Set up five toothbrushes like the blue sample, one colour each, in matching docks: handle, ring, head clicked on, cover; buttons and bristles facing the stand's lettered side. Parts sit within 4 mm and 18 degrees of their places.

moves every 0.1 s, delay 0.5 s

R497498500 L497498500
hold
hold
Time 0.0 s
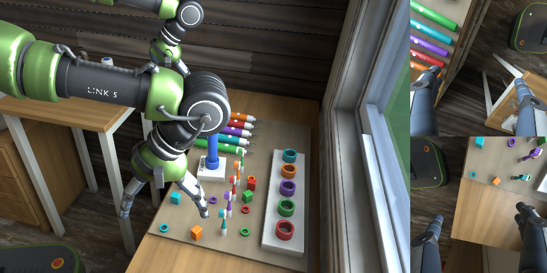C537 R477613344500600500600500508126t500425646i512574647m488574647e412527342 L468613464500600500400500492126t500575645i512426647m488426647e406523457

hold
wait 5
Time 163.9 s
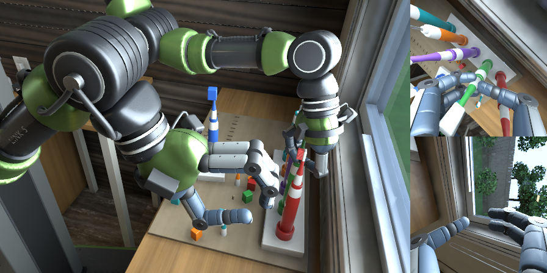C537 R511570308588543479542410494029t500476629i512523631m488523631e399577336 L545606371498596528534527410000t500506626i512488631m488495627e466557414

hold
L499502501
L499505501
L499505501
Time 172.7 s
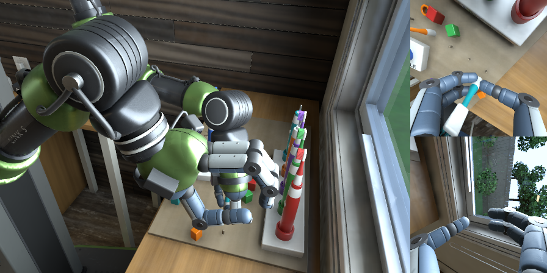C537 R511570308588543479542410494029t500476629i512523631m488523631e399577336 L509630366497599514522514403001t500509628i512490631m488491630e438573427

L530452543
L533455543
L536458543502500501500
L540462544
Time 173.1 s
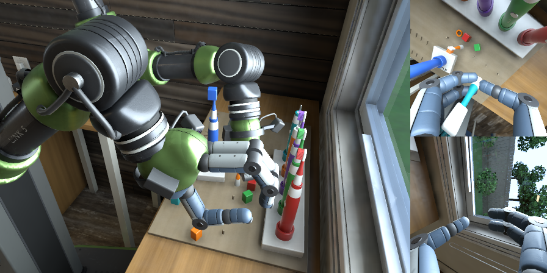C537 R511570308588542479542410494029t500476629i512523631m488523631e399577336 L517610381497599515523515404000t500508628i512490631m488492630e440573430

L544467544502499500500
L547476545502499500500
L550486544503499500500
L551499542
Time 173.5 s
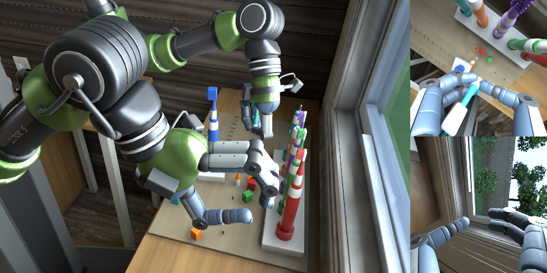C537 R511570308588542479542410494029t500476629i512523631m488523631e399577336 L526598393496599516523517404000t500508628i512490631m488492630e449570431

L549513539502499500500
L540524532502499500500
L528528523502499500500
L516524513t500493496i500510493
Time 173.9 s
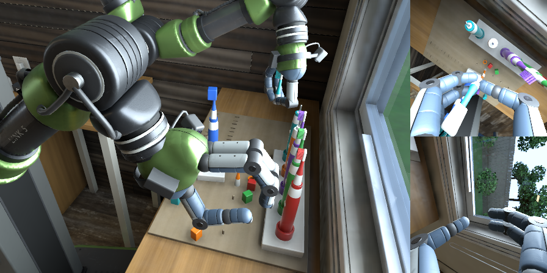C537 R511570308588543479542410494029t500476629i512523631m488523631e399577336 L541589407495598518524519405000t500508628i512490631m488492630e462564433

hold
L501506501
hold
L498501500
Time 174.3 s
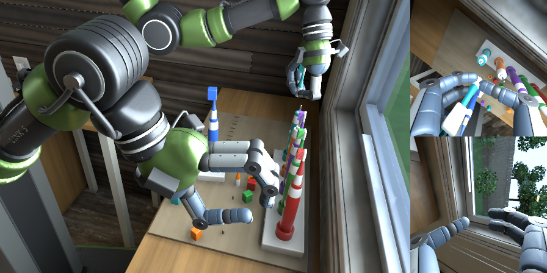C537 R511570308588543479542410494029t500476629i512523631m488523631e399577336 L555595418494598521525522405000t500508628i512490631m488492630e471558436

hold
hold
hold
L499500499503500498500
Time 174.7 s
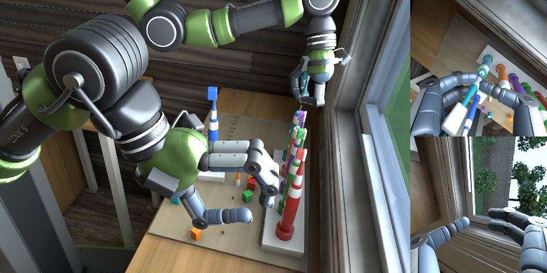C537 R511570308588542479542410494029t500476629i512523631m488523631e399577336 L557599419494598521525522406000t500508628i512490631m488492630e472557436

L499502499506500495500t500493497i500511492
L499505499506500495500
L499508499
L499509500
L499511500
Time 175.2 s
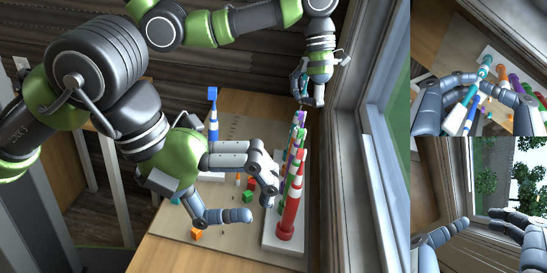C537 R511570308588543479542410494029t500476629i512523631m488523631e399577336 L557599419494598521525522406000t500508628i512490631m488492630e472558436

L499510501
L499510501
L498512501
L498514501
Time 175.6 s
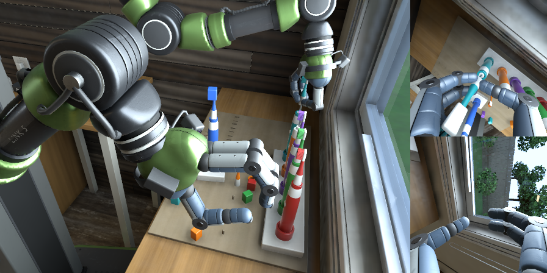C537 R511570308588542479542410494029t500476629i512523631m488523631e399577336 L557601419499596527526526407000t500508628i512490631m488492630e470559435

L499513500
L498515501
L498518501
L498519502t500492495i500509496
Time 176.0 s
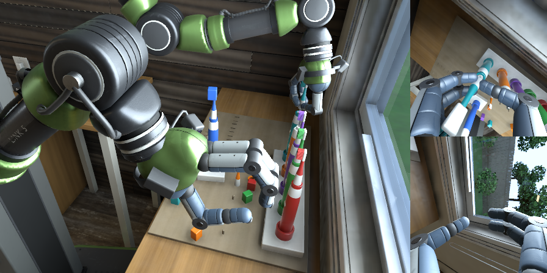C537 R511570308588542479542410494029t500476629i512523631m488523631e399577336 L558604419499596527526526407000t500508628i512490631m488492629e469559435

L498515501
L497513502
L497508502
L497502502
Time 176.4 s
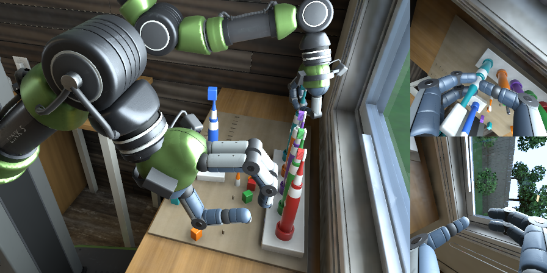C537 R511570308588542479542410494029t500476629i512523631m488523631e399577336 L558606419499596527526526407000t500508628i512489630m488492628e469559435

L498497502
L498493502
L498492502
hold
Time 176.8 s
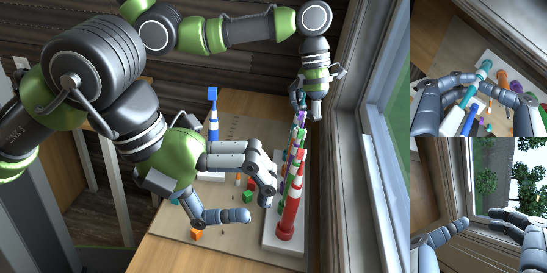C537 R510570308588542479542409494029t500476629i512523631m488523631e399577336 L558607419500596527526526407000t500507626i512488630m488492627e469559435

hold
hold
hold
hold
